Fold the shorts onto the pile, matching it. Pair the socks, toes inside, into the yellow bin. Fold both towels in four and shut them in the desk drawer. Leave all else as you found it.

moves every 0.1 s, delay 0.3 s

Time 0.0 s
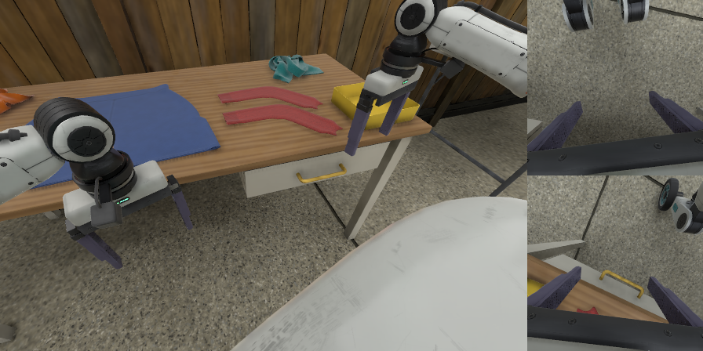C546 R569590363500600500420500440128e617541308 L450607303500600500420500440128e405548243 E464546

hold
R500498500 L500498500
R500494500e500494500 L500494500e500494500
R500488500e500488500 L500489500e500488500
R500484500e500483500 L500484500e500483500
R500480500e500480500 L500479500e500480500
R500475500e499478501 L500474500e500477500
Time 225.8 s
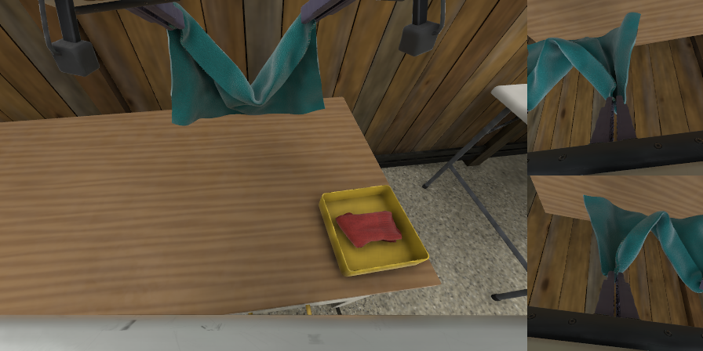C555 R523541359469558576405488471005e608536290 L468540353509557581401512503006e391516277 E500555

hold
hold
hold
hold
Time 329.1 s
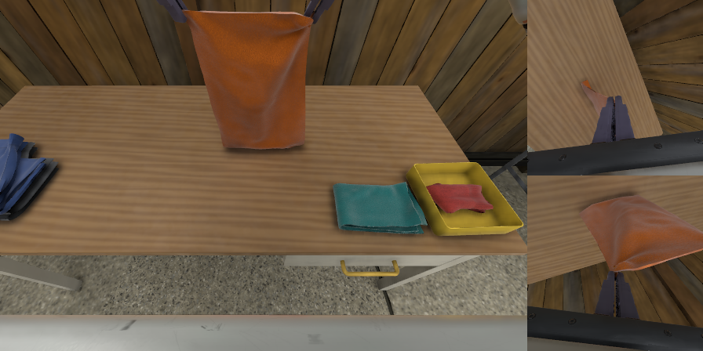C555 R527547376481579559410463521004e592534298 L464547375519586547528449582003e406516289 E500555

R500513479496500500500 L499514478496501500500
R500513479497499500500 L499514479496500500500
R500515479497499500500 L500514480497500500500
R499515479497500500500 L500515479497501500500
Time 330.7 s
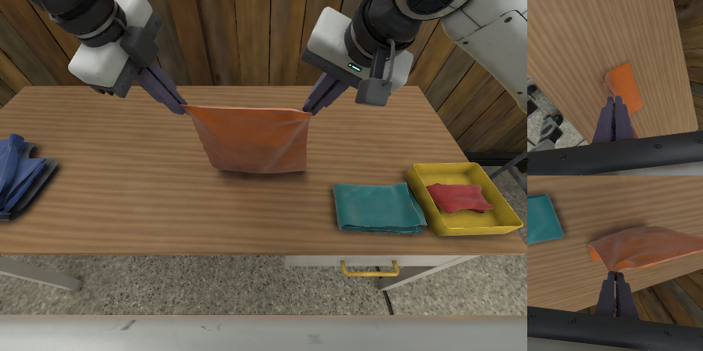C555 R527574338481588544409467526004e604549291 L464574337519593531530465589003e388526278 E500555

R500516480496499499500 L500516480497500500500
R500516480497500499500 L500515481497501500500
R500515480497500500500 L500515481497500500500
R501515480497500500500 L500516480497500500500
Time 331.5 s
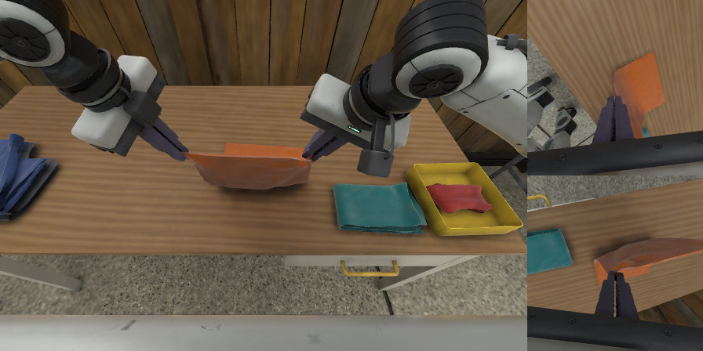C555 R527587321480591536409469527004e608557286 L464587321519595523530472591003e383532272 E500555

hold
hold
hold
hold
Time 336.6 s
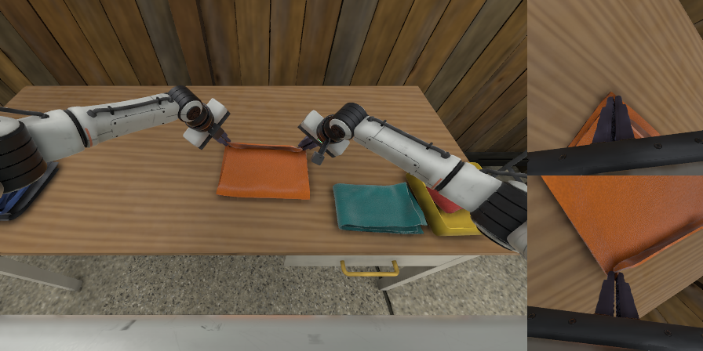C555 R536640377481583552423454545004e596577283 L473640381518588543561455565003e418557294 E500555

R500500492 L500500492 B509500500
R500501490 L500500491 B510500500
R500500488 L500500489 B511500500
R500500488 L500500487 B513500500
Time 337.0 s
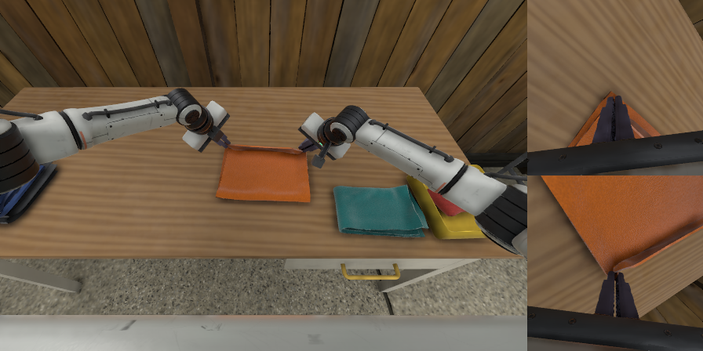C555 R536639374481583552423454545004e598577282 L473640378518588543561455565003e415556294 E500555

R500501487 L500501486 B514500500
R500501486 L500501486 B514500500
R500500486 L500500485 B515500500
R500500485 L500500485 B516500500
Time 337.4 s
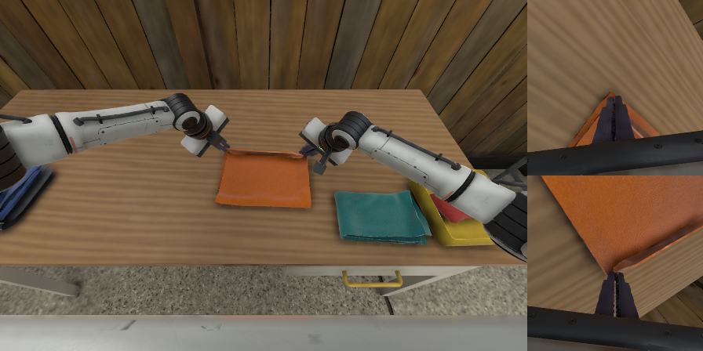C555 R536639369481583552423454545004e601578280 L473640373518588544561455565003e412556292 E500555

R500500485e509499494 L500501485 B516500500
R500500485 L500501485 B516500500
R500500484 L500499484 B516500500
R500500484 L500500484 B515500500
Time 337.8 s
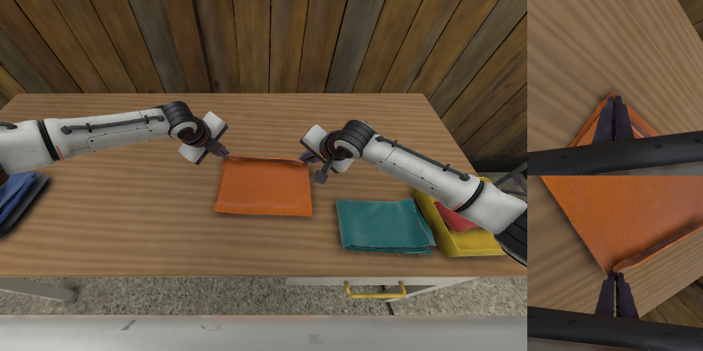C555 R536640362481583552423454545004e604579276 L473640367518588543561455565003e408556290 E500555

R500500485 L500501485 B515500500
R500500486 L500500486 B515500500
R500501486 L500500487 B514500500
R500500487 L500500487e494497497 B513500500
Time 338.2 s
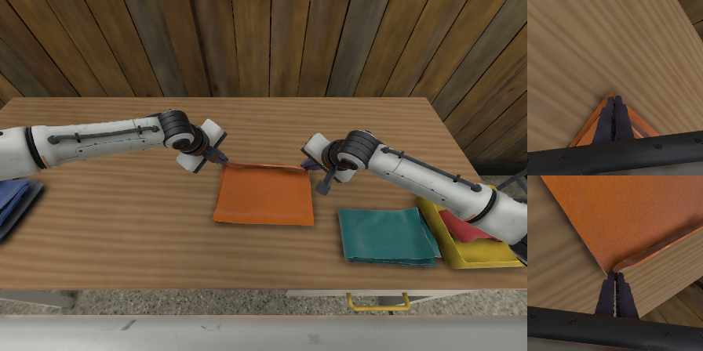C555 R536640355481583552423454545004e607579273 L473640360518588543561455565003e404556287 E500555

R500499488 L500500487 B513500500
R500500489 L500500489 B512500500
R500501491 L500501491 B510500500
R500500492 L500500491 B508500500
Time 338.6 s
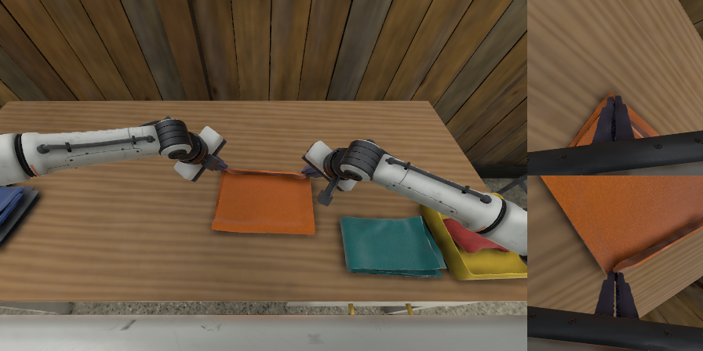C555 R536639349481583552423454545004e610580270 L473640353518588543561455565003e401556286 E500555

R500499493 L500500492 B507500500
R500500495 L500500495 B506500500
R500501496 L500500497 B504500500
L500500498
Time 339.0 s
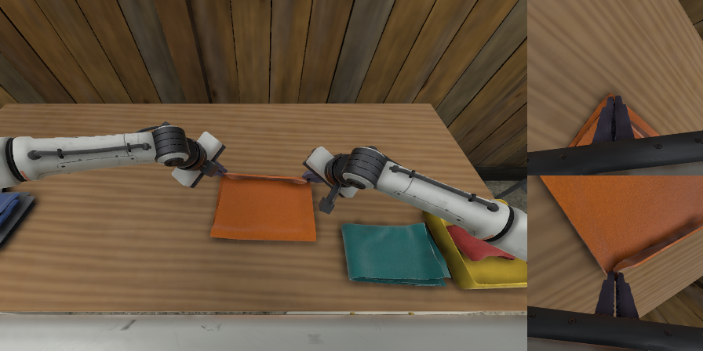C555 R536640345481583552423454545004e612580268 L473640349518588543561455565003e399556285 E500555

B501500500
hold
hold
hold
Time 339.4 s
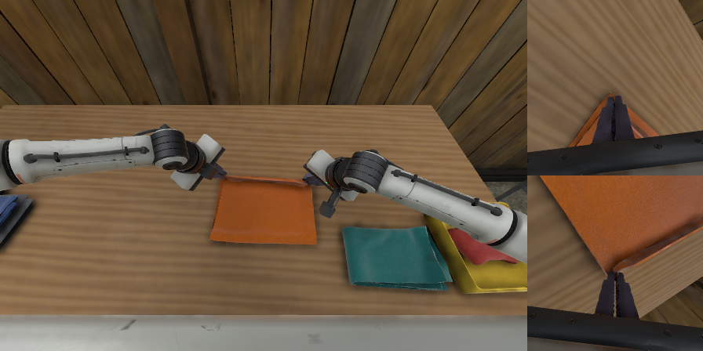C555 R536640343481583552423455545004e612581267 L473640347518588543561455565003e398556284 E500555

R500500500
R500501500497500500500 L500501500498500500500
R500502501494500500500 L500502500496501500500
R500502502491499500500 L500502501493501500500
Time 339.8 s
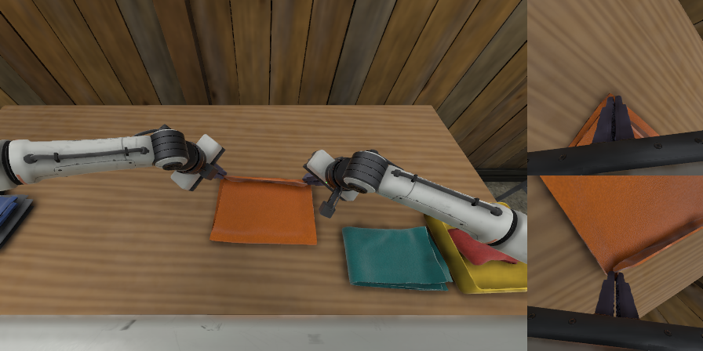C555 R536640343481583552423455545004e612581267 L473640347518588543561455565003e398556284 E500555

R501504501488499500500 L500502500491501500500
R500504501487499500500 L500502500491501500500
R500503501487499500500 L500503500491501500500
R500502501487499500500 L500503500490501500500
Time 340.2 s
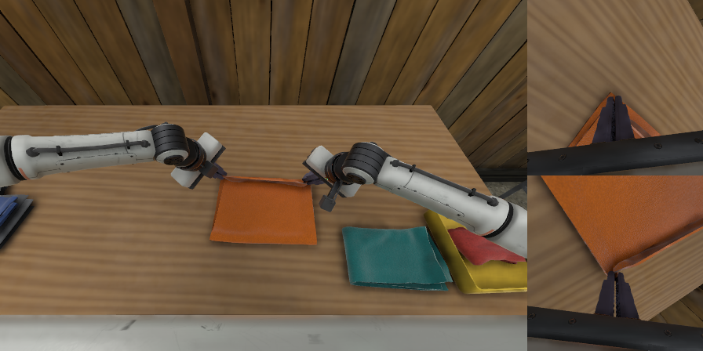C555 R536640343481587544423459548004e611579270 L473641347519591537562460567003e400555285 E500555

R501503501487499500500 L500503500490501500500
R500503502487498499500 L500502500490501500500
R500502502487498499500 L500502500490501500500
R500502501488499499500 L500503500491501501500
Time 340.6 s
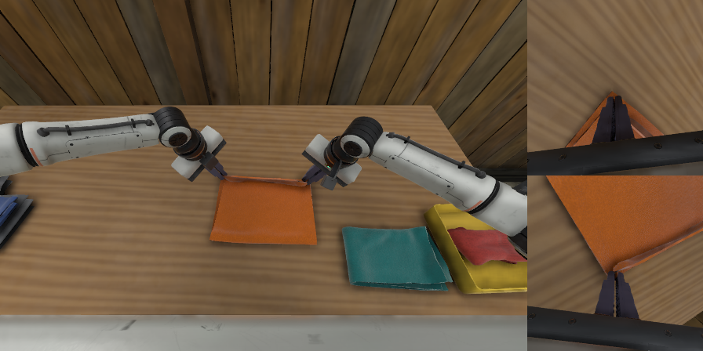C555 R536642344480594526422469554004e606577276 L473642347519595523563470572003e403554288 E500555

R501502501488499500500 L500503500491501501500
R501502501487499500500 L500502500491501500500
R500502501487499499500 L499502500490501500500
R500502502488499499500 L499503500490501500500
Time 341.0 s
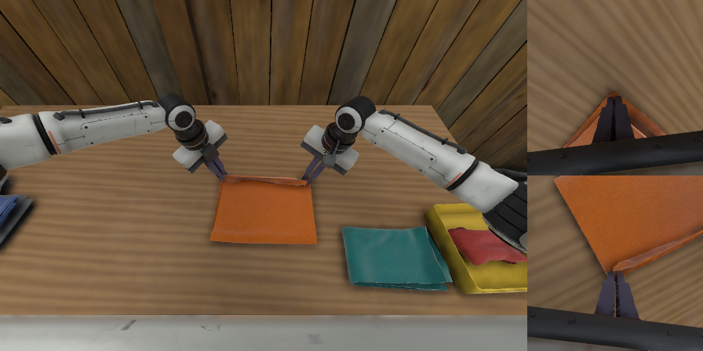C555 R536643344480598506420480557004e598575283 L473643347520598509564480574003e409555291 E500555

R501501502488499499500 L500502500491501500500
R501501501490499499500 L500502500493501501500
R500501500493499499500 L500501501495500501500
hold
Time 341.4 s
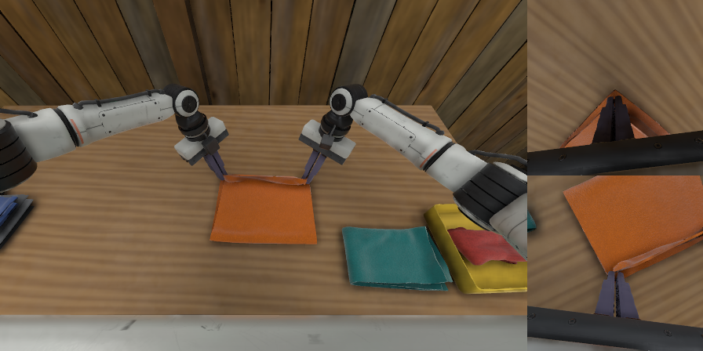C555 R536644345480597486419492558004e588572290 L473643347520598494565491575003e416556294 E500555

R501500500 L500500500500500500500
hold
hold
hold
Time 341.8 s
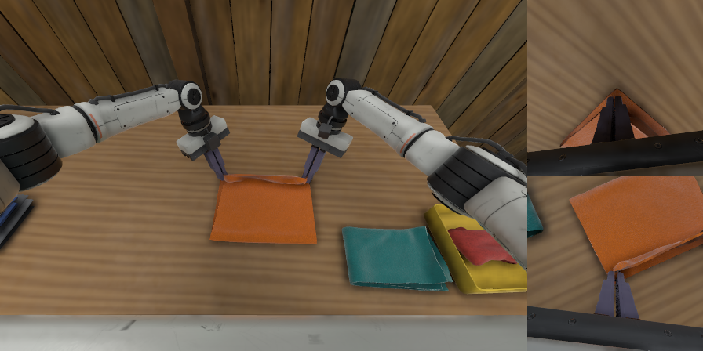C555 R536644345481595475418499558004e579569294 L473644347520597485565498576003e422557296 E500555

R499503501 L498502501
R499505502500500500512 L497504502500500500513
R499504501 L498504502
hold
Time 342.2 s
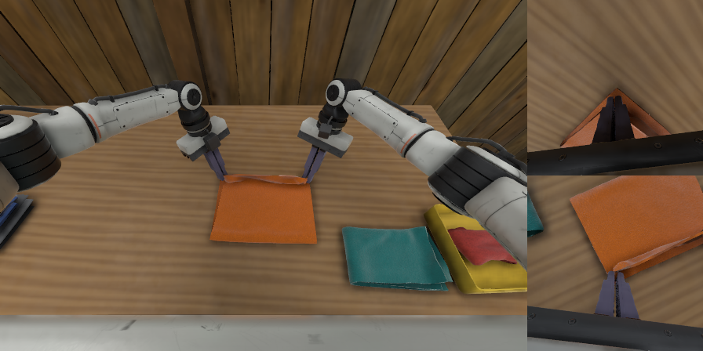C555 R536644345481595476418498558004e579569294 L473644347520597486566498575003e422557296 E500555

R500501500 L500501500
hold
hold
hold
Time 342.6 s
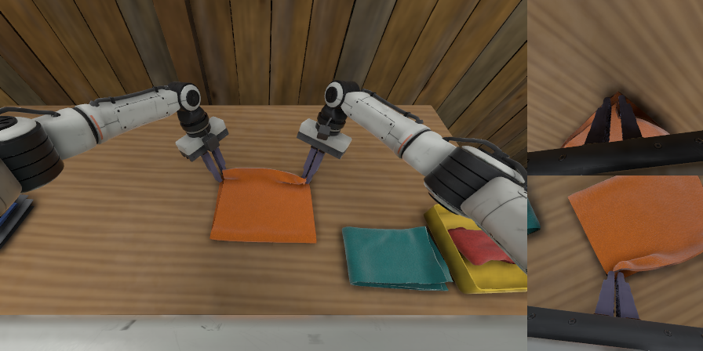C555 R536645346481595476418498558004e578570294 L472645348520597486566497575016e422558296 E500555

L500500500
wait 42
R500500500500500500514 L500500500500500500514
R501500502 L499500501
R502500504 L498500503
R503499509 L495500506
R504499514 L492499509
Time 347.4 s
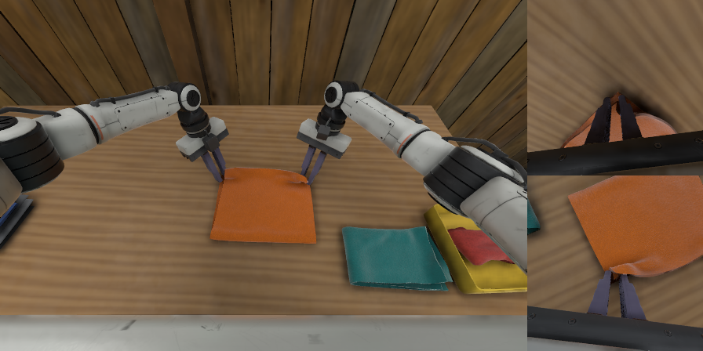C555 R536646346481595476418499558016e578570294 L472645348520597486566497575016e422558296 E500555

R505498515 L491498510
R505496514500500500500 L491496510
R505496512e463477509 L491495510
R504498506e460477506 L492496509
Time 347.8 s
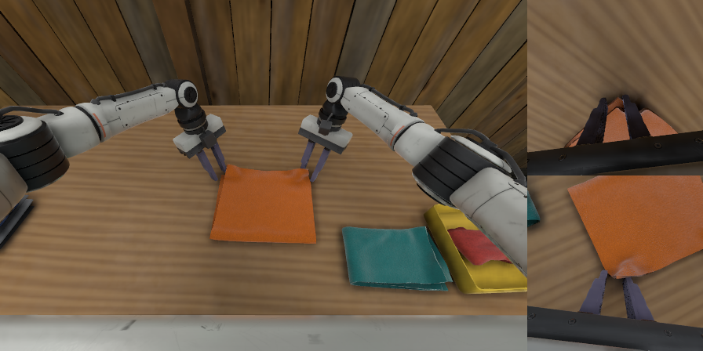C555 R538645350481595475418498558030e573567296 L469645351520597486566498575030e424558296 E500555

Re476487502
L499499502
hold
hold
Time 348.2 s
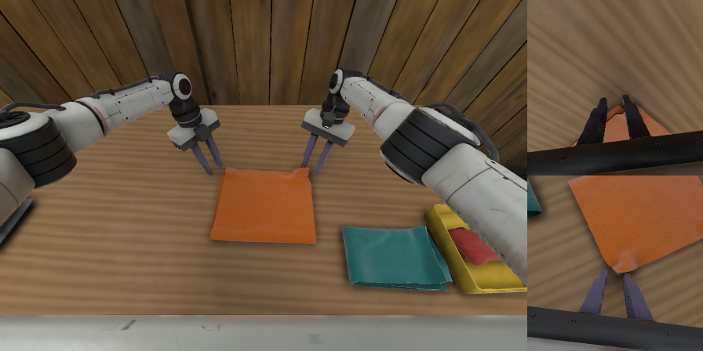C555 R540644354480595475418498558030e558558299 L466643355520597486566498575030e427557297 E500555

R499497503500504499500e523509498 L500498500500498501500
R500494501500507498500e544519495 L500495500500496501500
R502493497500511497500e544517494 L500492501500494502500
R501490500501515496500 L500490500500492503503
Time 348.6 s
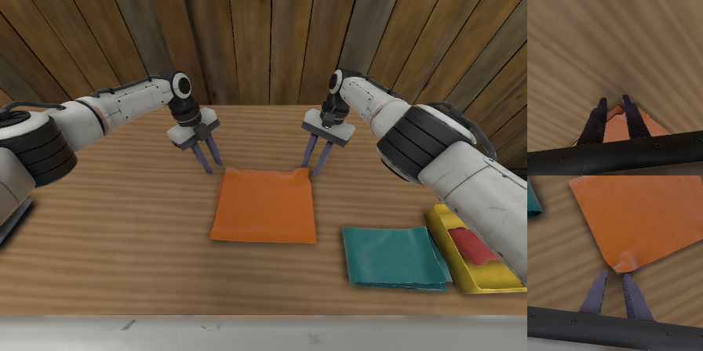C555 R539644355481595476419498558030e556557299 L466643355520597486565498576030e427557297 E500555

R500492500501516496500 L499492500500491503500
R500494501501516496500 L499495501500491503500
R500497501501516495500 L501497501500490503500e498493501
R499499501501516495500 L502499501500489503500
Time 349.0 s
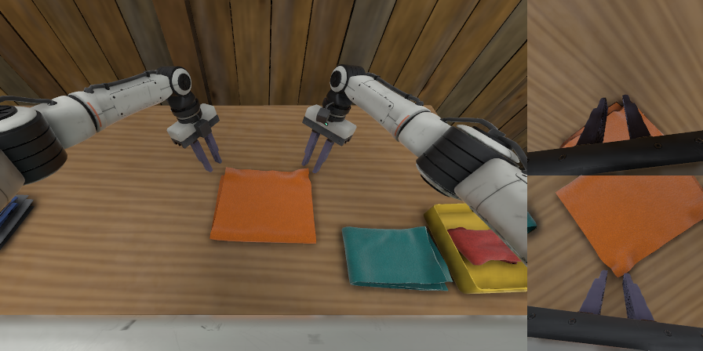C555 R540640354482596480431502572030e573563297 L466640355518598488557500582030e424555297 E500555

R497500502501516496500 L504500501500489504500
R497500502501516496500 L508500502500489504500
R496500502501516495500 L510500502500489504500
R495500502501516495500 L512501502501488504500
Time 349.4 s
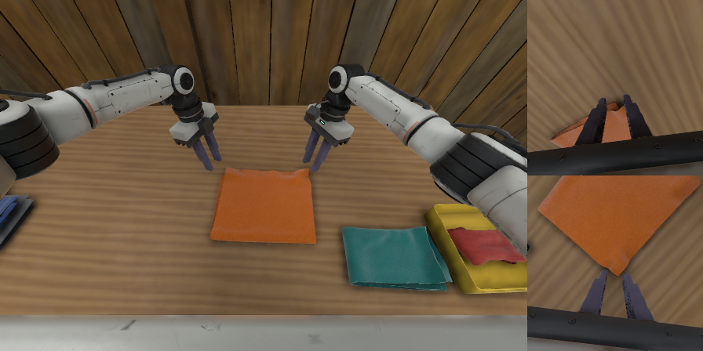C555 R539639355485598486452505587030e578565296 L466639356515598491543502590033e423553297 E500555

R493500502501515496500 L514501503501488504500
R493501502501515496500 L516500503500489504500
R492500502501516495500 L517500503500489504500
R492500503501516495500 L518501503500489504500
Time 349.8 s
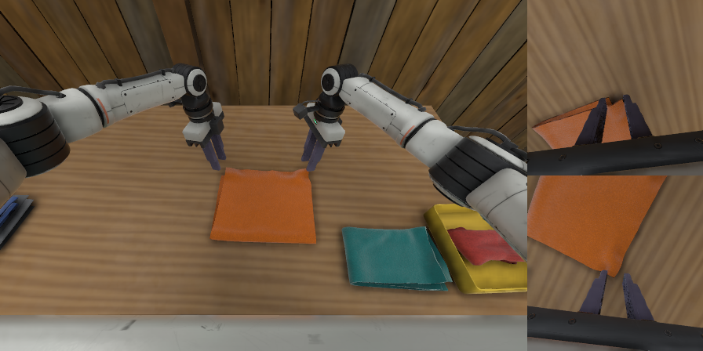C555 R537639356490599491475506597030e578566295 L471639357510599494526504597033e427553298 E500555

R493500502501512496500 L516501503500491503500
R496500501501508498500 L512501502500494502500
R497500501501505499500 L506500501501497501500
hold
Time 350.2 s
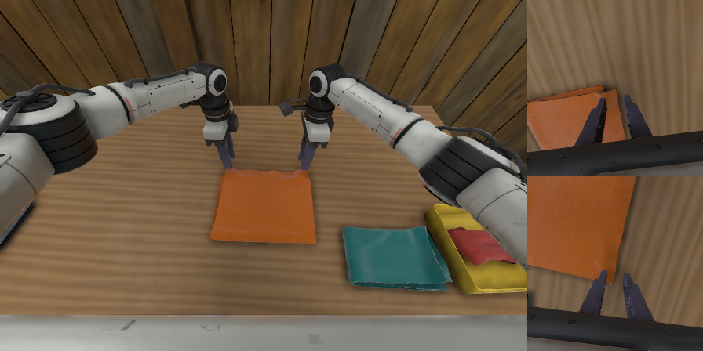C555 R534639357495600494499506600030e575567296 L479639358505600495509505599033e436553300 E500555

L499500500
hold
hold
R500501500 L500502500
